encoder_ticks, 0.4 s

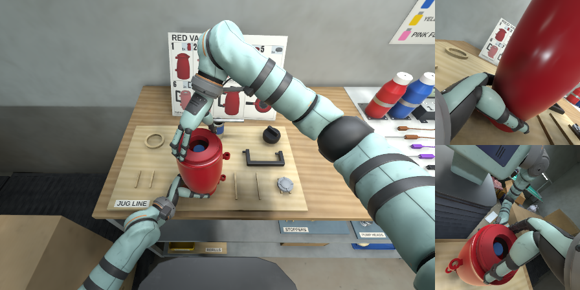R joints 73 17 -42 84 145 -125 -14, 383 46 1068, -5 -2 -100, -73 69 2, 81, tips 13 -14 102, 18 92 103, 4 90 105. L joints -10 18 -28 115 32 -18 68, 379 47 890, 29 -93 -24, -95 -30 0, 81, tips 13 8 104, 18 -92 102, 4 -86 105. Torso joints 297. Base. Head 0 48. Camera 108 1 1418, 61 0 -79, 0 -100 0
2873,2247,1574,2999,3694,629,1891,81,13,-14,102,18,92,103,4,90,105,1938,2256,1727,3360,2411,1840,2822,81,13,8,104,18,-92,102,4,-86,105,297,0,0,2048,2048,2594

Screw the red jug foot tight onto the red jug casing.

2781,2304,1616,3194,3405,831,2170,77,13,1,105,17,72,108,5,79,107,1938,2256,1727,3358,2412,1839,2823,69,14,-19,107,18,-79,106,4,-68,105,298,0,0,2048,2049,2594
